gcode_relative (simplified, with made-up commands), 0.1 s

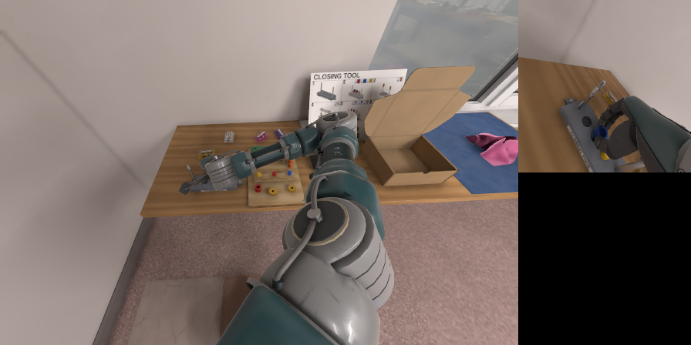R 478 -304 50, 19 -10 -98, 91 -35 21, 17, tips 15 29 124, 24 60 125, 6 62 125, -10 42 56, -22 42 51. Base. Head -54 50. Camera 84 -89 570, 39 -50 -77, -80 -59 -2

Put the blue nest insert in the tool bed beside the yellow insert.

G91 G1 X-0.7 Y0.6 Z-1.7 A0.0 B0.0 C0.0 S2.0
